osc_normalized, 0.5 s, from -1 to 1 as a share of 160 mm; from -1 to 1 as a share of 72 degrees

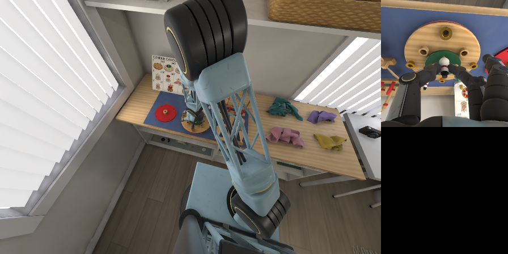R 537 328 98, 34 6 -94, -2 100 5, 11, tips 0 -19 175, 30 95 176, 0 16 177, -30 100 175. Base. Camera 5 222 900, 49 13 -86, 26 -96 0

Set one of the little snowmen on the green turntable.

[0.006, 0.001, -0.013, -0.003, -0.004, 0.000, 1.00, 0.000, 0.000, 0.000, 0.000, 0.000, 0.000, 0.000, 0.000, 0.000, 0.000, 0.000, 0.000, 0.000, 0.000, 0.000]
